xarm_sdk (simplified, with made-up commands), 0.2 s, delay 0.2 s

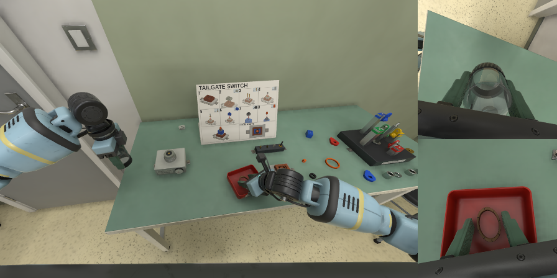R 470 -156 25, 51 31 -80, 53 -85 1, 47. L 488 311 150, -1 0 -100, 97 26 -1, 56. Base. Camera 171 0 565, 71 0 -71, -1 -100 0
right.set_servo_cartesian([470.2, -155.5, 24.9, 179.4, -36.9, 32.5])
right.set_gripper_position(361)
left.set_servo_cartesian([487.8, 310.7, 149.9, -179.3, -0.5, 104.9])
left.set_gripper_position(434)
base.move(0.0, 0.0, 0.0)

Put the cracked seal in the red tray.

right.set_servo_cartesian([470.2, -155.5, 27.0, 179.3, -37.0, 32.5])
right.set_gripper_position(482)
left.set_servo_cartesian([487.6, 310.5, 150.2, -179.3, -0.5, 104.9])
left.set_gripper_position(358)
base.move(-0.1, 0.1, 0.0)
